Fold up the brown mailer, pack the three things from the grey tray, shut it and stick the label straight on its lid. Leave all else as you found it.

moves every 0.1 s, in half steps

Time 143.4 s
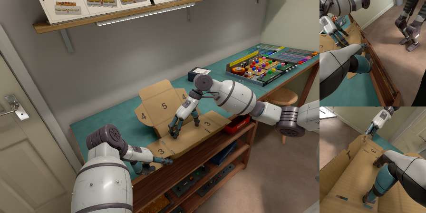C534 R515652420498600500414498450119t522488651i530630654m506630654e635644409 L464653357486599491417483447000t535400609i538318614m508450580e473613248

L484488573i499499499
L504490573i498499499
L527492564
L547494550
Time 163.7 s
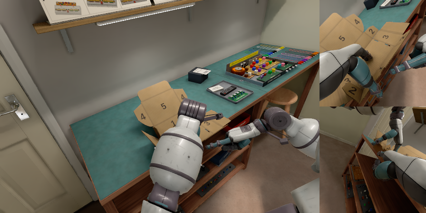C534 R561667391466594501406466502000t538602608i537675623m507544586e698664346 L518649394501599485516485402119t521514652i530370653m506367654e479628276

R498500502t498499501i500501499m500501499 Lm500511502
R495490507499500496500i500501499m500501499 Lm500512502
R491480514500498492500i500501499
R484470524499494486500t499499501i500501499
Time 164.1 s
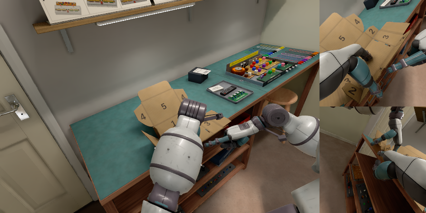C534 R560664393470595501405470501000t536601608i537676621m507545585e695665349 L518649394502599485516485402119t521514652i530370653m506369654e479628276

R482466530499492484500t499499501m500501499 Lm500511503
R484468530499492486500t499499501i500501499
R489474525500494488500
R493486516m500501499
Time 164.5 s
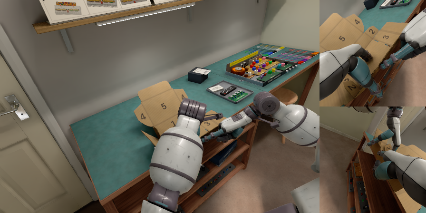C534 R557658399479598499402479496000t535600609i538676622m507546584e686665365 L518649394501599486515485402119t521514652i530370653m506370655e479628276

Rt499500500i499501499
R498500502500500500500i498501499
Lm501509502
Rm500501499 Lt501493502
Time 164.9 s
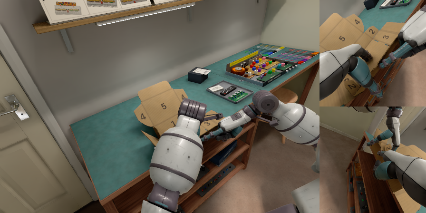C534 R557658399480598499402480495000t534600609i538676621m507547583e685664367 L518649394501599486515486402119t521514652i530370653m506370655e479628276

Lt503487502
Lt504472504
Lt504472503
Rm500501499 Lt504472501
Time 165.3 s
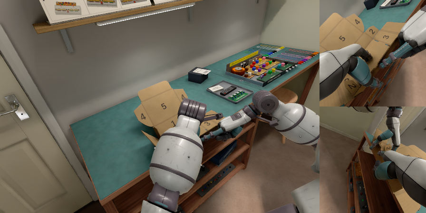C534 R557658399480598499402480495000t534600609i538676621m507548582e685664367 L518649394501599486516486402095t525486656i530370653m506370655e479628276

Lt503479498
Lt502485497
hold
Rm500501499
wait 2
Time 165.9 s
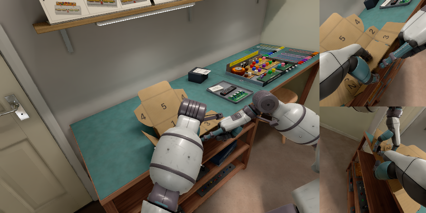C534 R557658399480598499402480495000t534600609i538676621m507549581e685664367 L518649394501599486516486402076t528467653i530370653m506370655e479628276

hold
R521502502500500498500e515498495
R544504507499496496500e537490503
R563500528500488492500i500501499e548478535
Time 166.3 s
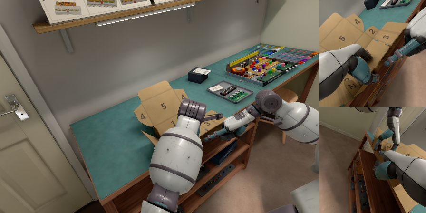C534 R563658400481598499402481493000t534600609i536677621m507550581e689664366 L518649394502599486516486402077t528467653i530370653m506370655e479628276

R568492552501480485500i501501499e545464571 Lt500498500
R567486568502476481500e537456591
R564484575502474481500i501501499e529452594
R562486575502474481500e522452591 Lt500499500
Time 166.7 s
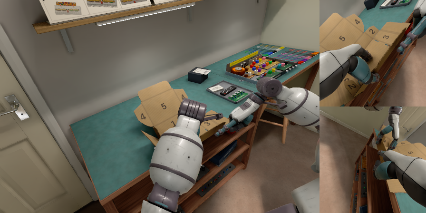C534 R576656412492600499403492478000t534600609i537678620m507550581e697655383 L518649394501599486516486402075t528466653i530370653m506370655e479628275

R558484574504472481500e516450589
R542484569506472480500i500501499e500452584 Lm500509502
R524484560506472480500 Lt499500500
R515486554506470480500
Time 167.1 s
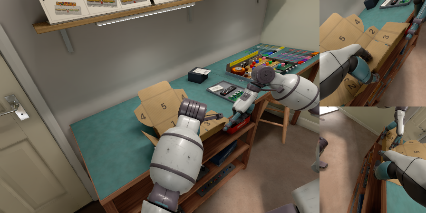C534 R586653427506600504410507456000t534600609i538679619m507550581e698645399 L518649394501599486516486402076t528466653i530370653m506370655e479628276

R512486549509470482500i500501499
R508488541507476486500e490454563
R506490531504484489500e503450556
R504494518503492493500i500501499e507466535
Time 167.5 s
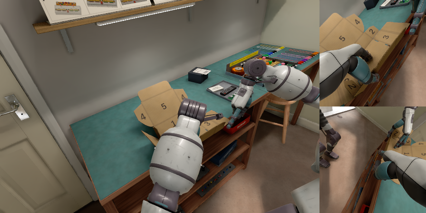C534 R589650436515598510420518443000t534600609i538679618m507550581e696636413 L518649394501599486516486402076t528466653i530370653m506370655e479628276

hold
R498502500
Ri500501499
R496502501
R485504495i500501499
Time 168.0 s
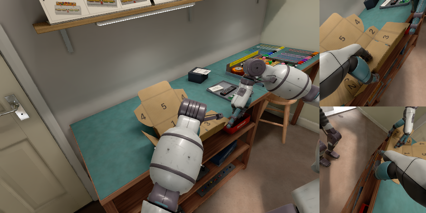C534 R588650436515598511420518443000t534600609i538680617m507550581e696635414 L518649394501599486516486402076t528466653i530370653m506370655e479628276

R470506494500498500500
R459502510
R453496530i500501499
R449490539
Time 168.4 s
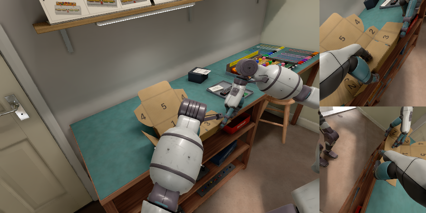C534 R580650439515598511420518442000t534600609i538681615m507550581e688635417 L518649394501599486516486402076t527466653i530370653m506370655e479628276

R444488534i500501499
R436490519
R433492503i498501499
R437496482
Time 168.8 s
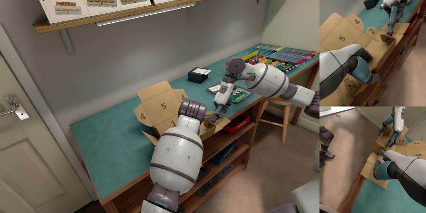C534 R567648441515598511421518442000t534600609i539680616m507550581e675634422 L518649394501599486516485402076t527466653i530370653m506370655e479628276

R444500466i498501499
R458506451
R469508445
R483508448
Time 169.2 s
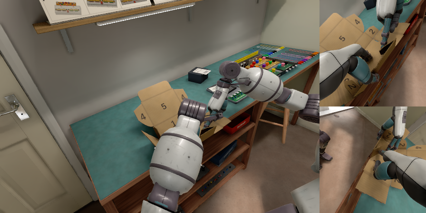C534 R559649431515598511420518442000t534600609i537681615m507550581e668637420 L518649394501599486516486402076t527466653i530370653m506370655e479628276

R494506462i502501499e498518482
R502502498
R504496532
R520492559i502501499
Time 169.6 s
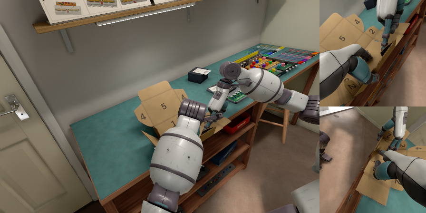C534 R559648432515598511420518442000t534600609i538681615m507550581e667638419 L518649394501599486516486402076t527466653i530370653m506370655e479628275

R540494567
R562498557
R573502540i499500500
R560502553500500500500
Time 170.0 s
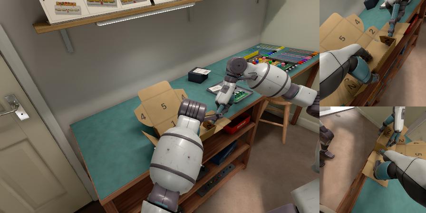C534 R571648443514598511420518442000t534600609i539682614m507550581e677634421 L518649394501599486516486402076t527466653i530370653m506370655e479628275

R534500579498502500500
R513498595498502500500i500499501
R499502596498502502500
R484504593500502502500i500499501
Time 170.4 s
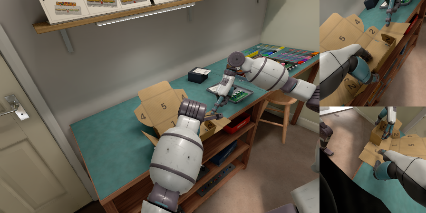C534 R575648463513599509419516443000t534600609i538681615m507550581e679629426 L518649394501599486516486402076t527466653i530370653m506370655e479628275

R470506592500502502500i500498502 Lm500508502
R460512588500502502500i500498503
R457518582i500498503 Lt499499500m500509502
R462524565502502502500
